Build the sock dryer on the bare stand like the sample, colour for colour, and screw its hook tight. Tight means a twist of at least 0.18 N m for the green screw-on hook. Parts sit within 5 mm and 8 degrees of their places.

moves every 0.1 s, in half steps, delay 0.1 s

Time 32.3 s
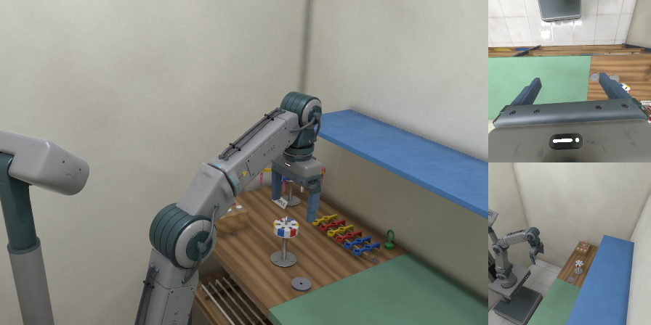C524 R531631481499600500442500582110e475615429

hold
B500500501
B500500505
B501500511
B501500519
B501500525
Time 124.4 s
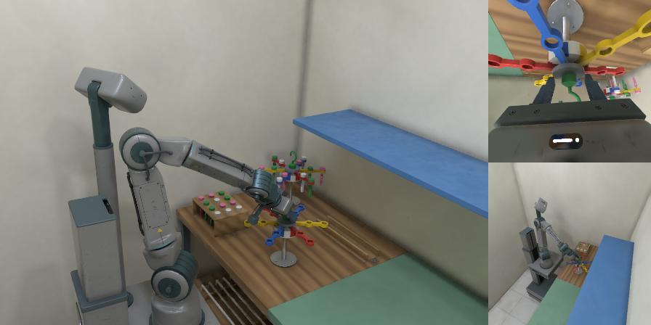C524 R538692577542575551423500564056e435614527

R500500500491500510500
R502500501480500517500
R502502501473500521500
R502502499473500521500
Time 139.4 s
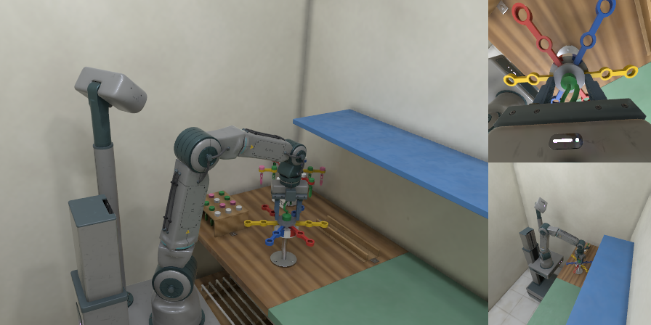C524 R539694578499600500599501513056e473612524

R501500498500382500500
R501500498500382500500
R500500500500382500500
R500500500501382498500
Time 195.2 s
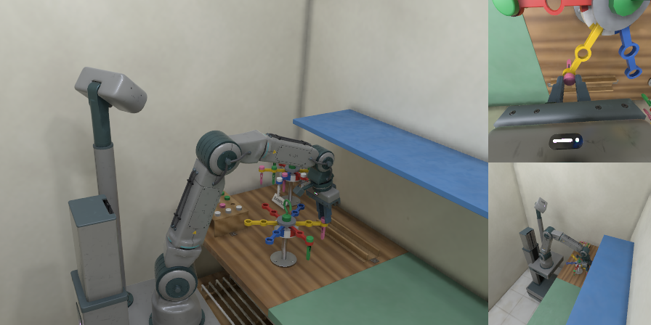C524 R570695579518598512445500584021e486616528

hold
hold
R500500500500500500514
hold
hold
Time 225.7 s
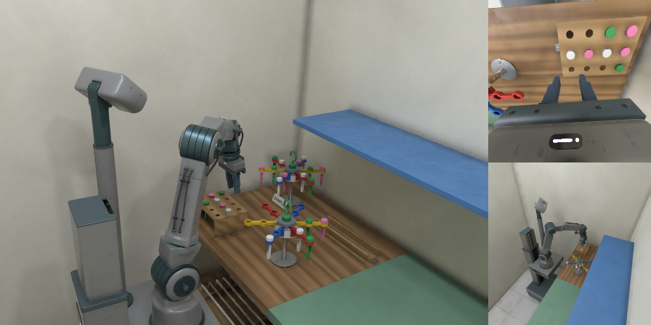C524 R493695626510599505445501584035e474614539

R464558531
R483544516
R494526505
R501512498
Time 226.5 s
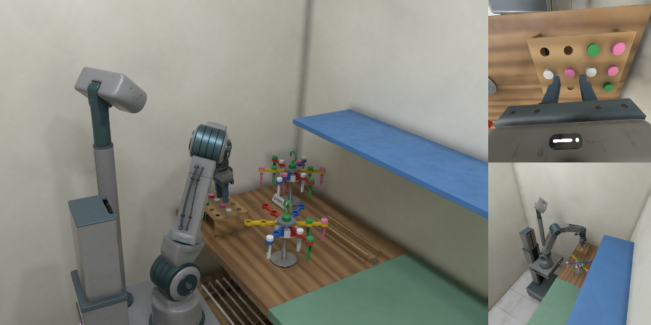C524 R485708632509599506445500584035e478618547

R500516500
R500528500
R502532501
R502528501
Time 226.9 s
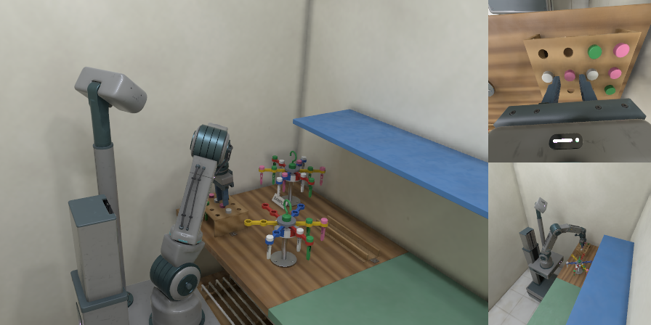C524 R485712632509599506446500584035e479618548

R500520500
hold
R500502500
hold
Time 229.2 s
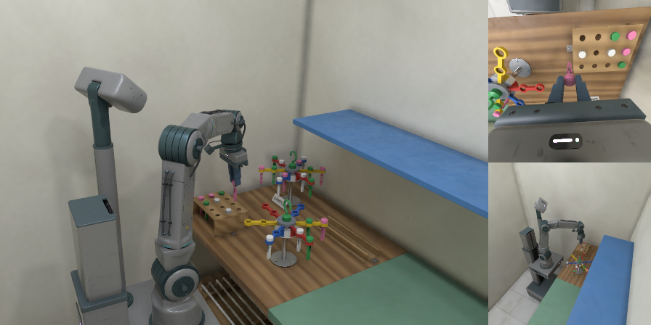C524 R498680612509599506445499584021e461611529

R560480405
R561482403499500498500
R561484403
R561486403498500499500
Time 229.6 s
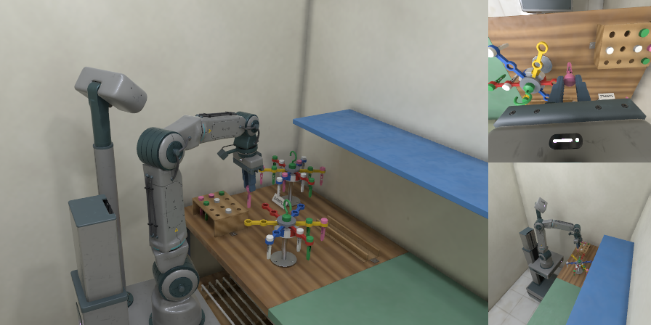C524 R510676593509599506445500584021e450611521

R562486404
R562488406
R559488407
R552494418
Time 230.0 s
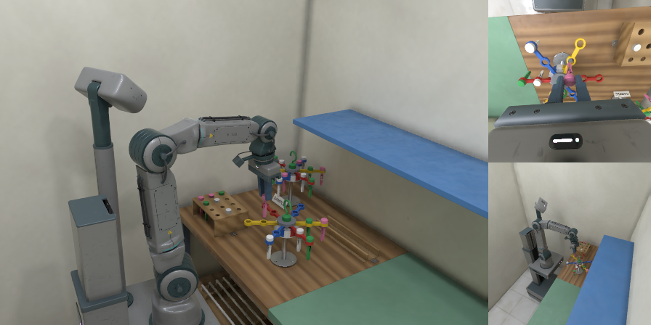C524 R522674573509599506445499584021e445611519

R543500434
R527512460
R514520481
R504516495
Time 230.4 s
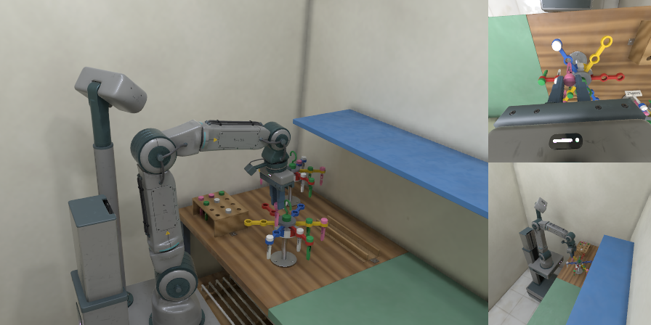C524 R530674562509599506445500584021e446611518

hold
R500500500
hold
R500502500
R500508500
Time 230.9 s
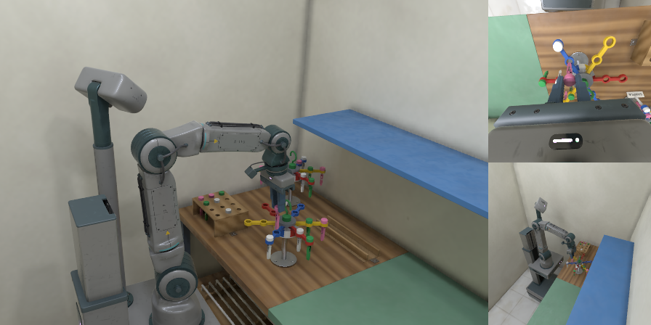C524 R530676561509599506445500584021e446611518

R499518502501500498500
R499528502
R500536500
R502548501
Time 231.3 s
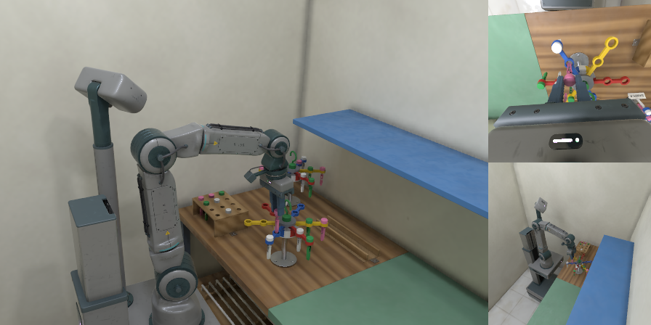C524 R530680561510599506445500584021e446611518

R502558501
R500560500
R500554500
R500540500
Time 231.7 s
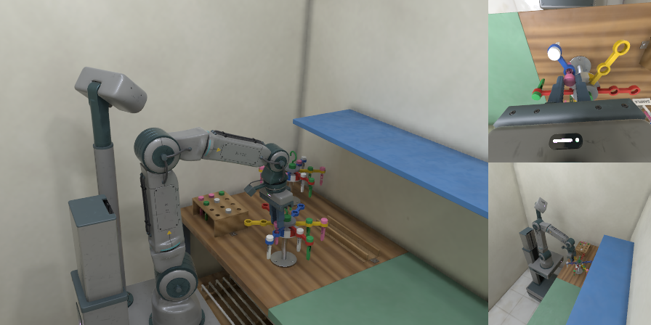C524 R530691561510599506445500584021e448611519

R500526500
R500512500
R500504500
hold
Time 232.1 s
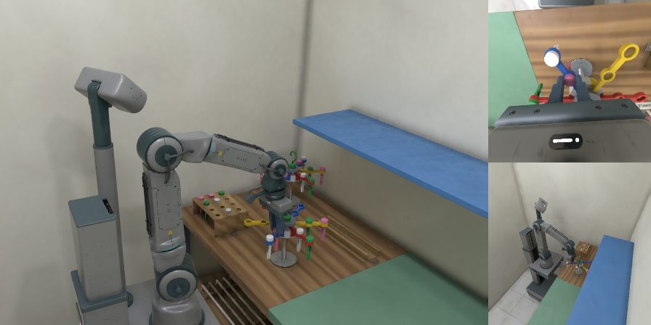C524 R530696562510599506445500584021e449611519

hold
R500500500500500500514
hold
hold
hold
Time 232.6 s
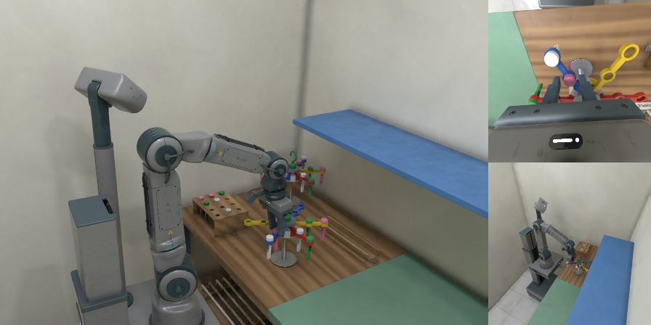C524 R530696562510599506445500584035e450611519

R500494500
R500482500
R497468503
R490460512e484502504
R480466532
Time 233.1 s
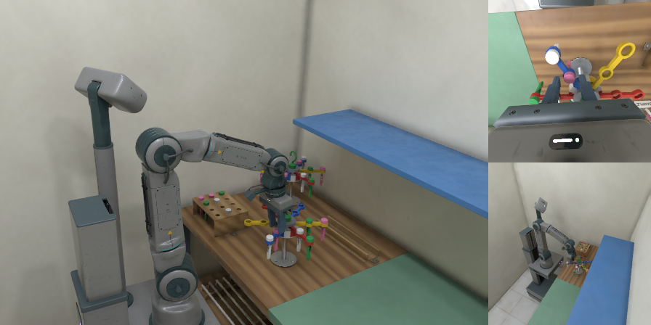C524 R530693562510599506445500584035e448611519

R464486556
R452504575
R445512586
R443514591
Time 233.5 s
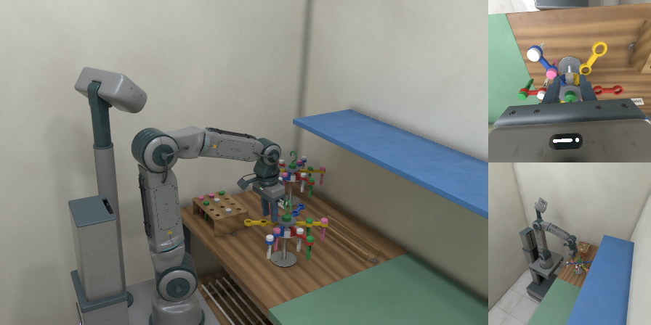C524 R523689572510599506446501584035e447611520

R441514593
R441514593
R441512593
R443514591501500502500
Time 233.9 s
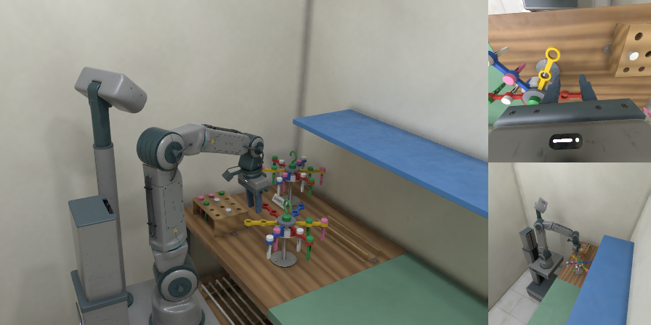C524 R512692590510599505446501584035e451611522

R443514591
R441514591
R441514591
R441514591
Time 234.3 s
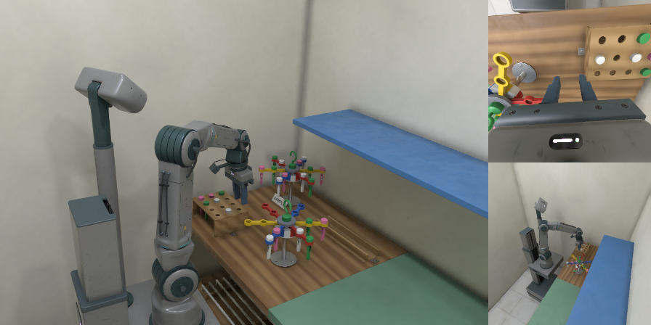C524 R500695609509599505446501584035e461611528

R443514591
R441514593
R441514593
R441514591
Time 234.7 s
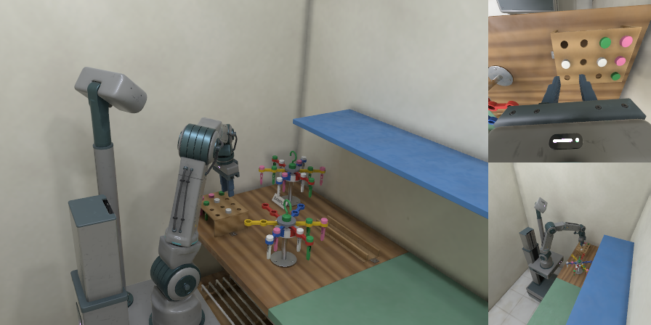C524 R488698628509599505445501584035e473615540

R444514590
R448520581
R459530567
R474534544
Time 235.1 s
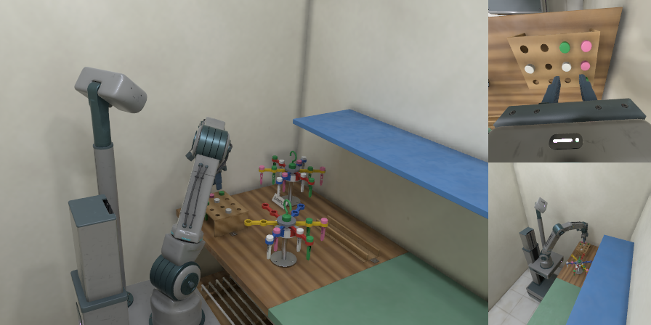C524 R477701646509599505445501584035e479622557

R487532523
R496522507
R500512500e510504503
hold
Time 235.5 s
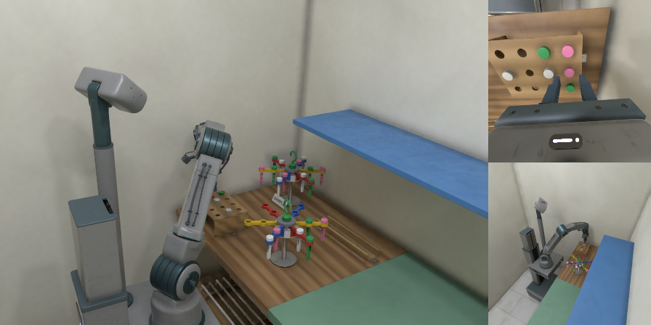C524 R473707652510599505445501584035e480626564

hold
hold
R500506500
R502514501
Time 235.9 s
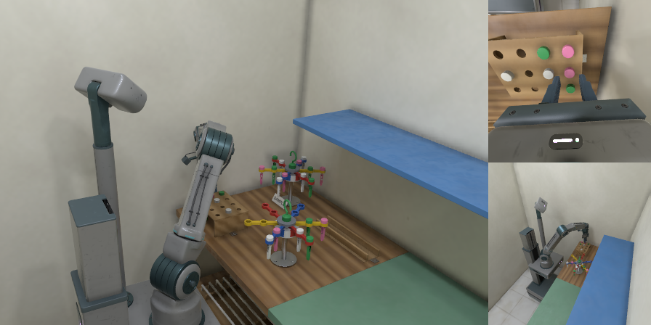C524 R473708652509599506445500584035e481626565

R502526499
R502532499
R500530500
R500520500
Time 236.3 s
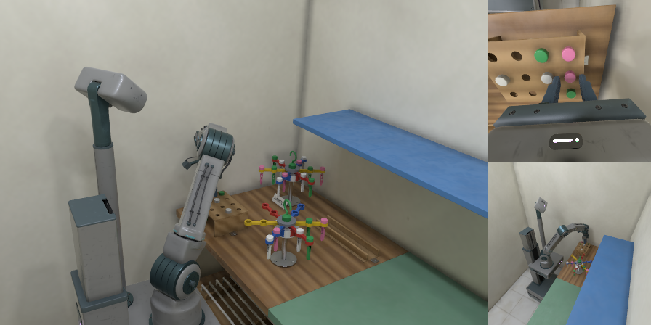C524 R473713652509599506445500584035e482627566

R500510500
hold
R500500500
R500500500499500502465
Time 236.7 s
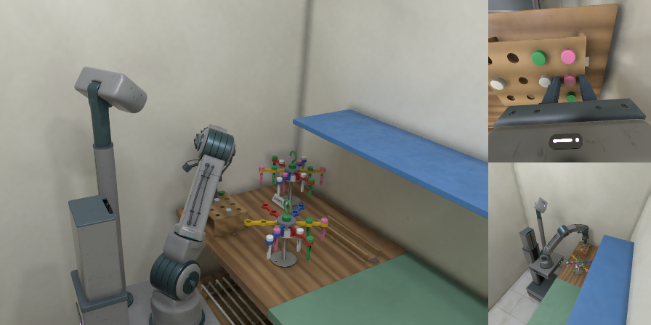C524 R473715652509599506445500584035e482628567

hold
hold
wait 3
R501486498
R501470498
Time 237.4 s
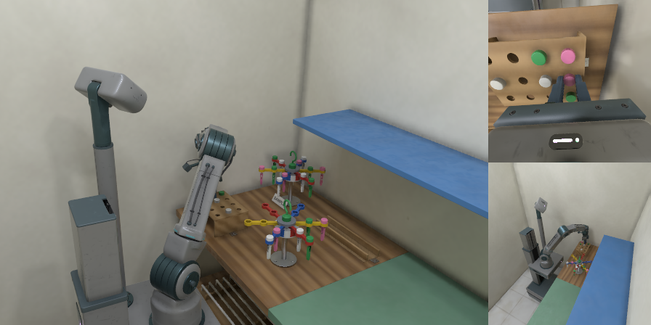C524 R473715652509599505445500584021e482628567

R501444498
R500422500
R501404498
R504400495
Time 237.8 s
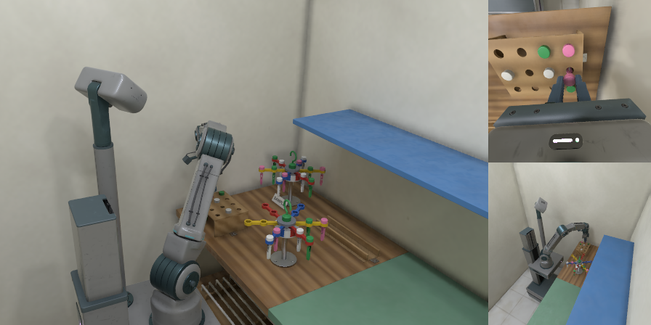C524 R473705652509599505445500584021e481626564

R522412482
R544426465
R566444447
R579458438
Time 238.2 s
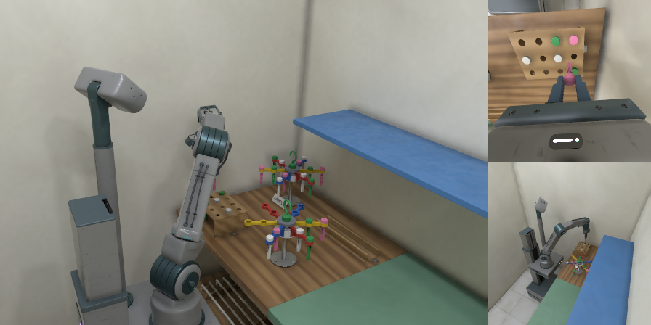C524 R478687649509599506445500584021e479622557

R587472434e501478435
R587478432e500480439
R588484430
R588484430
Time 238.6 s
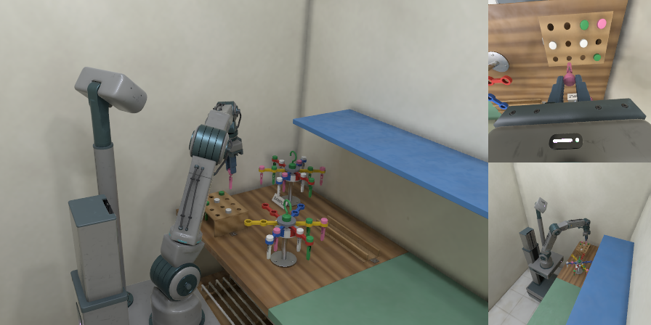C524 R494680636508599506445500584021e478617545

R590486431
R590488431
R590488431
R590488431
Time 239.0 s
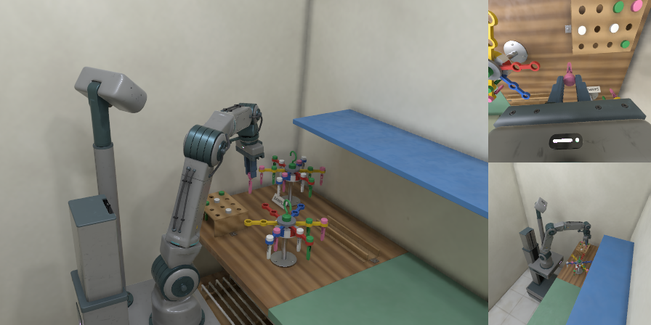C524 R512677621508599506445500584021e476614536

R588486430
R590488431
R587486432
R587488434
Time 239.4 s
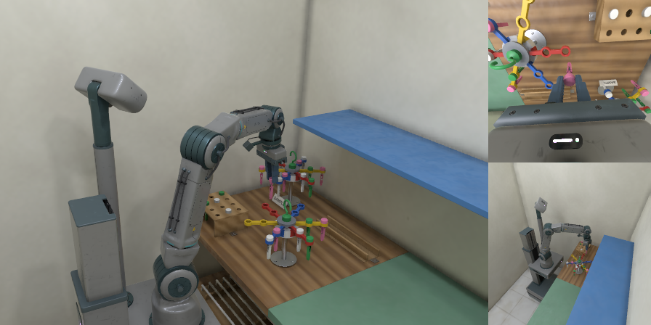C524 R530675607508599506445499584021e476613531

R574492441
R560500453499500498500
R536512471
R519520487
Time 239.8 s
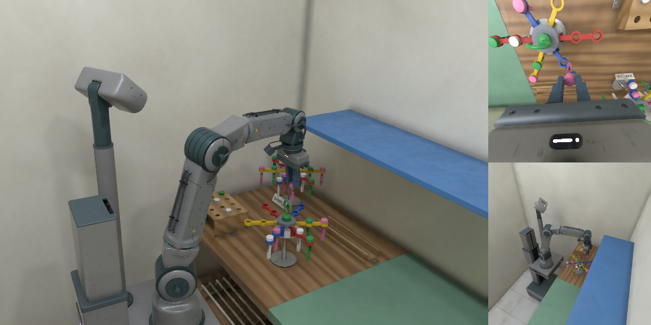C524 R545673595508599506445500584021e479614529

R506516495
hold
hold
hold
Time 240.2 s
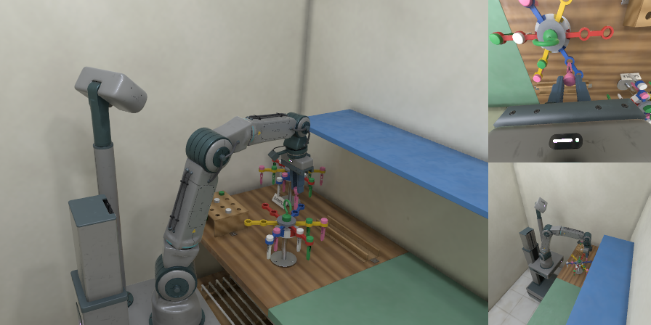C524 R548676594509599505445500584021e480614529

R500508500
R500518500502500501500
R500528500
R500536500
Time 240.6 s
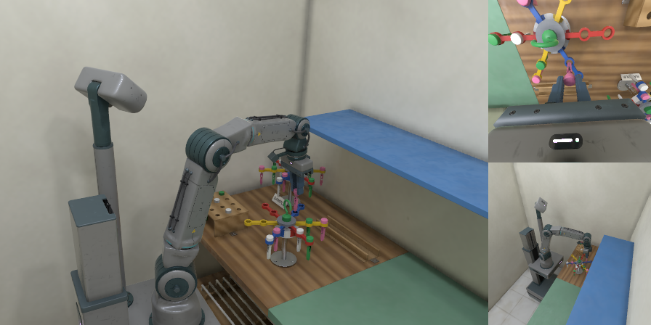C524 R548678594509599506445500584021e480614529

R500548500
R500558500
R500558500
R499552502
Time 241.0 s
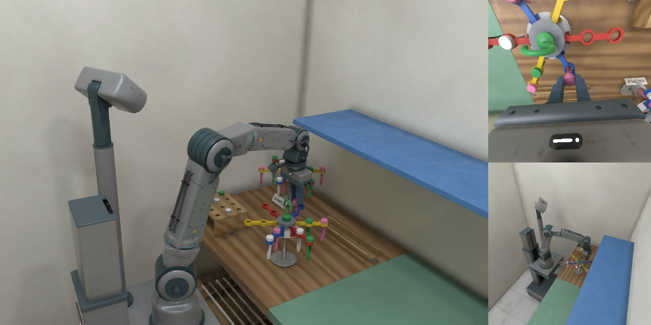C524 R548688594509599506445500584021e481614529

R500538500
R500524500
R501512498
R500504500
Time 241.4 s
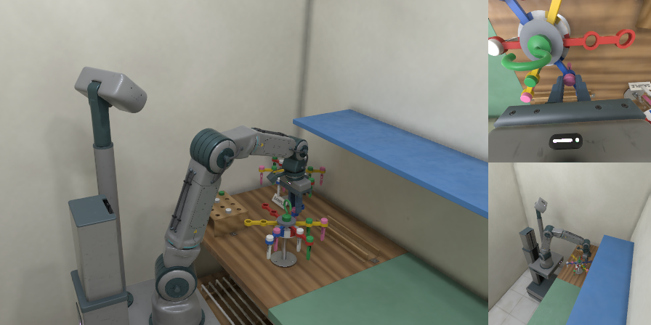C524 R547695594509599506445500584021e482615529

hold
hold
hold
R500500500500500500514
hold
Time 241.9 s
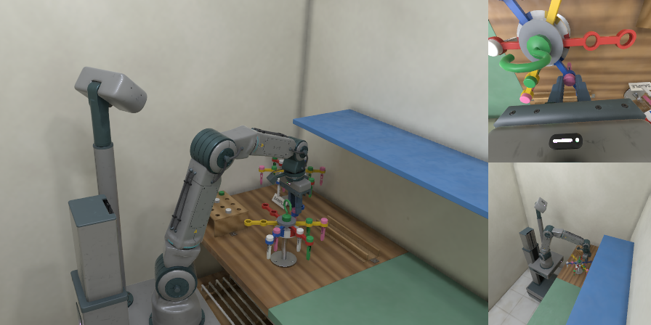C524 R547696594509599506445500584025e482615529

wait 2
R500498500
R500486500
R498474499
R488460505501500498500
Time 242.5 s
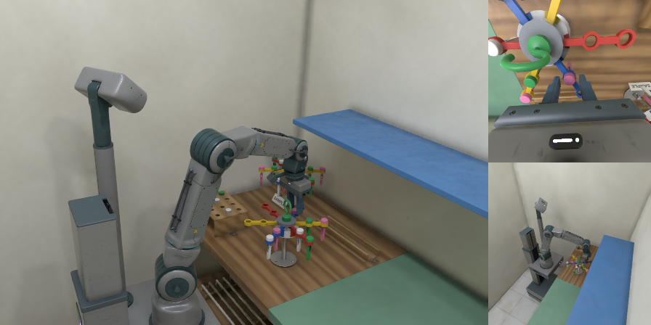C524 R547695594509599506445500584035e482615529

R473456513
R448468528501500496500
R423490539
R406508547503500497500
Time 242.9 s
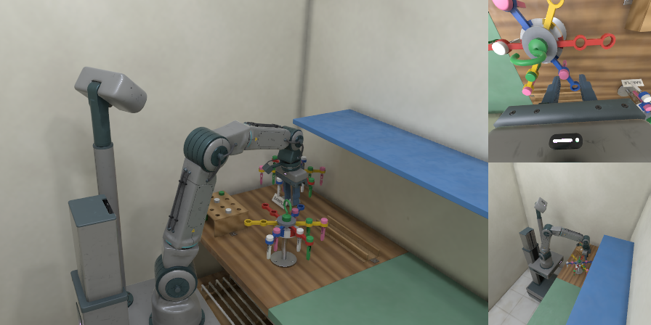C524 R542687596510599507446500584035e477613529

R402516548503500497500
R402522548503500497500
R401526550503500497500
R404528548503500497500
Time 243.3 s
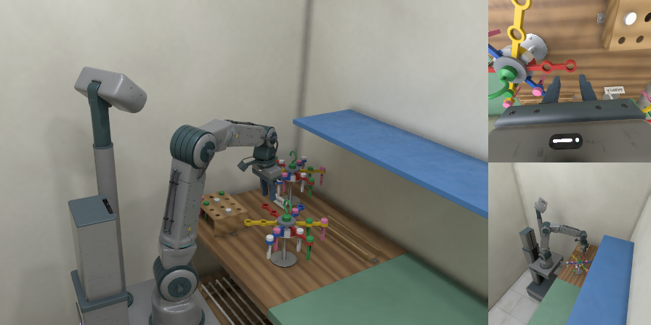C524 R523690606513599508446500584035e469612529

R404530548503500497500
R404532548503498497500
R406536547503498497500
R421542541503500497500
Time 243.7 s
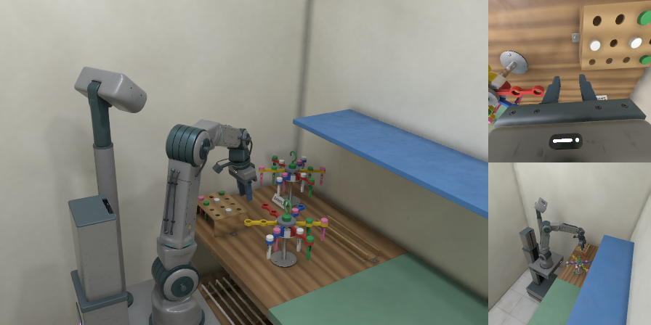C524 R503696616516598510445500584035e466612531

R438546531e524508524
R465542521e525508520
R487534509e519506514
R499520502e508502507
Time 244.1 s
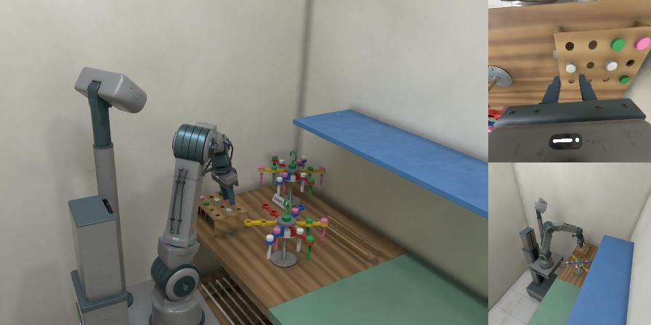C524 R490705623518598511445501584035e470613535

Re504500501
hold
hold
R500506500
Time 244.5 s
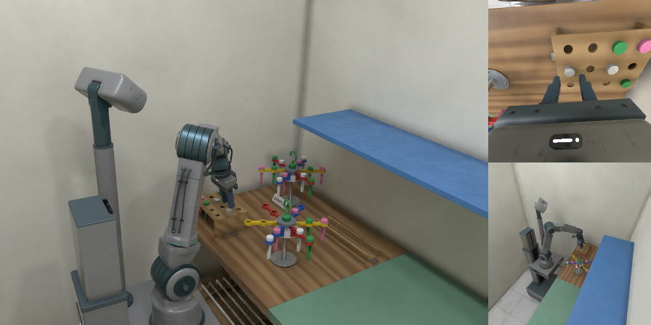C524 R490707623517598511445500584035e471614536

R500514500
R502526501
R502534501
R502530501
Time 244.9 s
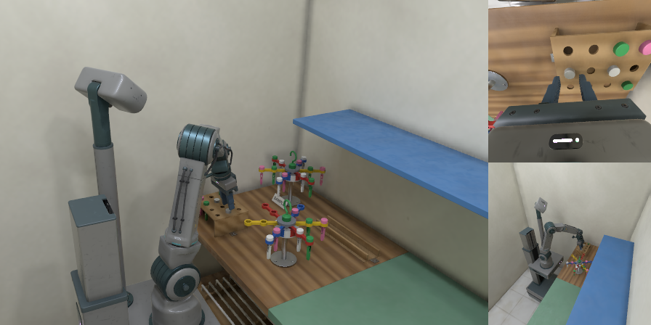C524 R490710623517598511445500584035e472614537

R500520500
hold
hold
R500500500
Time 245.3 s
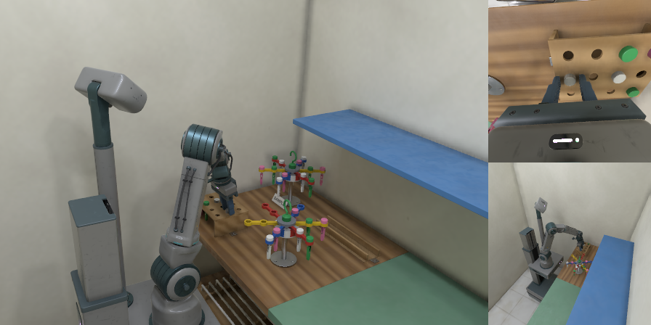C524 R491715623517598511445500584035e474615539

R500500500500500500465
hold
hold
hold
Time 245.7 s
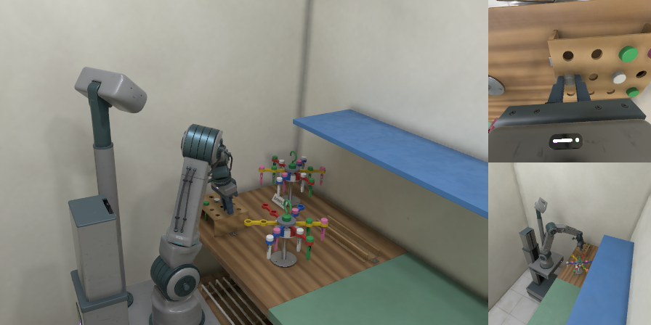C524 R490715623517598511445500584021e474615539

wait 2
R500488500
R500472500
R500448500
R501428498
R501410498
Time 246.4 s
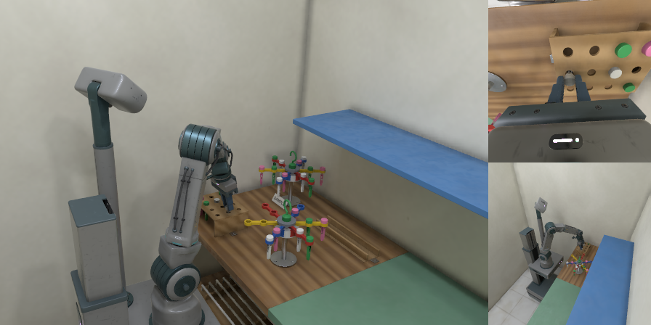C524 R491709623517598511445500584021e472614537

R503406497
R519418493
R543434488
R571454480
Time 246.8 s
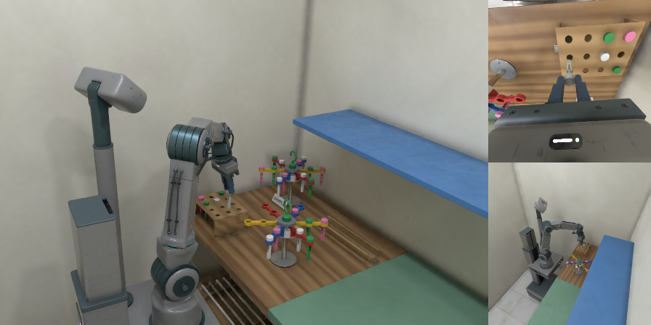C524 R492692622517598511445500584021e465612532

R592466473
R601474470
R603474471
R601474470
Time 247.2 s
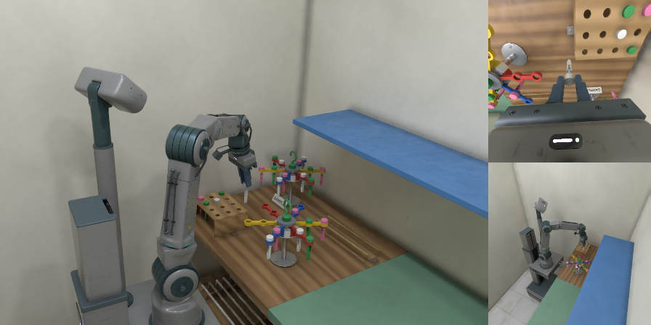C524 R509684618517598511445500584021e466612530

R601474470
R601474470
R603474471
R601474470
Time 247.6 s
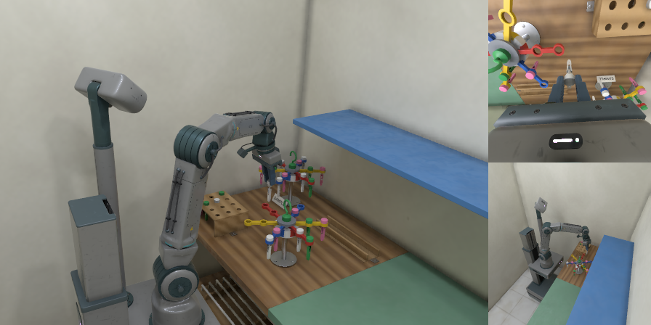C524 R529678612517598511445500584021e472613531

R599474471
R582482477e550512500
R564492482
R539506489
